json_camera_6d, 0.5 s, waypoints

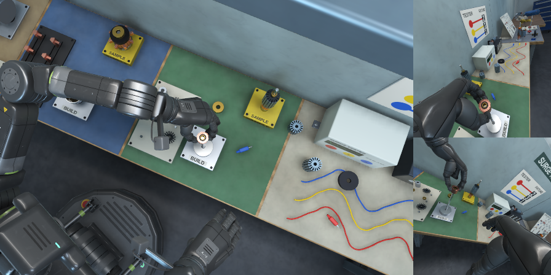R 1 217 751, 0 16 99, 71 -70 11, 96, tips 15 -12 123, 21 106 124, 4 106 125, -13 107 122, -28 104 102. L -11 -3 829, 13 49 86, -94 34 -5, 22, tips 15 -26 124, 24 -64 126, 6 -64 125, -10 -42 57, -21 -42 52. Camera 1800, 0 -16 -99
{"right": {"position": [0.001, 0.217, 0.751], "rotation": [-0.706, -0.700, 0.110, 0.708, -0.697, 0.114], "gripper": 0.096, "thumb": [0.015, -0.012, 0.123], "index": [0.021, 0.106, 0.124], "middle": [0.004, 0.106, 0.125], "ring": [-0.013, 0.107, 0.122], "little": [-0.028, 0.104, 0.102]}, "left": {"position": [-0.011, -0.003, 0.829], "rotation": [0.313, 0.803, -0.507, -0.940, 0.338, -0.046], "gripper": 0.022, "thumb": [0.015, -0.026, 0.124], "index": [0.024, -0.064, 0.126], "middle": [0.006, -0.064, 0.125], "ring": [-0.010, -0.042, 0.057], "little": [-0.021, -0.042, 0.052]}}

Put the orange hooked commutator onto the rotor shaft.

{"right": {"position": [0.001, 0.217, 0.751], "rotation": [-0.706, -0.699, 0.111, 0.708, -0.697, 0.114], "gripper": 0.096, "thumb": [0.015, -0.012, 0.123], "index": [0.021, 0.106, 0.124], "middle": [0.004, 0.106, 0.125], "ring": [-0.013, 0.107, 0.122], "little": [-0.028, 0.104, 0.102]}, "left": {"position": [-0.011, 0.009, 0.910], "rotation": [0.313, 0.804, -0.506, -0.940, 0.337, -0.046], "gripper": 0.007, "thumb": [0.016, -0.034, 0.122], "index": [0.023, -0.057, 0.124], "middle": [0.006, -0.063, 0.125], "ring": [-0.010, -0.042, 0.058], "little": [-0.021, -0.042, 0.052]}}
